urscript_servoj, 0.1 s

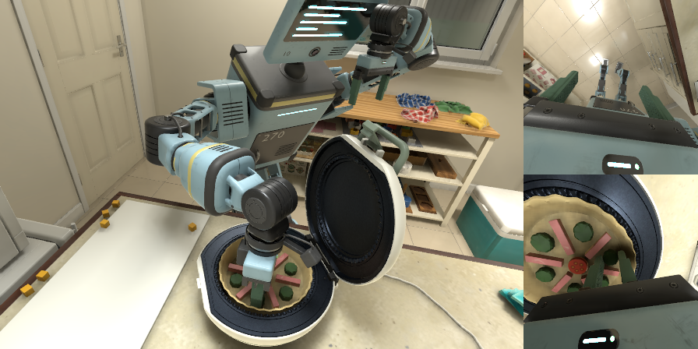R joints -50 131 80 69 -89 88 -26, 623 -428 73, 9 -8 -99, 70 -70 13, 27. L joints 158 29 -82 105 132 -105 84, 352 100 311, 0 0 -100, 0 -100 0, 110. Torso joints 391. Base. Camera 896 -635 571, -69 48 -55, 53 84 7
servoj([-0.8718, 2.2863, 1.3878, 1.2019, -1.5447, 1.5356, -0.4519]) # right
rq_move(193) # right
servoj([2.7536, 0.5086, -1.4314, 1.8298, 2.3023, -1.8316, 1.4658]) # left
rq_move(0) # left
set_torso([0.391])
set_base([0.000, 0.000, 0.0000])

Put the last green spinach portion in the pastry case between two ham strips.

servoj([-0.8980, 2.2839, 1.4255, 1.2003, -1.5662, 1.5478, -0.4528]) # right
rq_move(196) # right
servoj([2.7508, 0.5089, -1.4328, 1.8319, 2.3008, -1.8294, 1.4657]) # left
set_torso([0.392])
set_base([0.000, 0.000, 0.0001])
